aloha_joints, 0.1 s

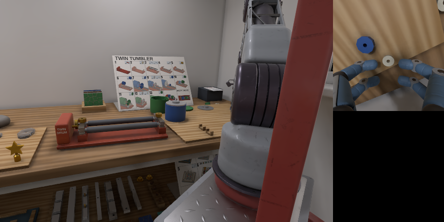R joints 68 51 73 -2 56 -10, 537 -644 18, -3 -1 -100, 54 -84 -1, 37, tips 18 -27 130, 18 26 130, -18 26 130, -18 -26 130. Torso joints 382. Base. Camera 205 420 290, 60 -75 -28, -78 -63 3
[1.195, 0.893, 1.272, -0.041, 0.977, -0.170, 0.29, 0.018, -0.027, 0.130, 0.018, 0.026, 0.130, -0.018, 0.026, 0.130, -0.018, -0.026, 0.130, 0.382, 0.000, 0.000, 0.000]

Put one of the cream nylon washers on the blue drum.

[1.195, 0.904, 1.277, -0.042, 0.962, -0.168, 0.26, 0.018, -0.025, 0.130, 0.018, 0.023, 0.129, -0.018, 0.023, 0.129, -0.018, -0.023, 0.129, 0.382, 0.000, 0.000, 0.000]
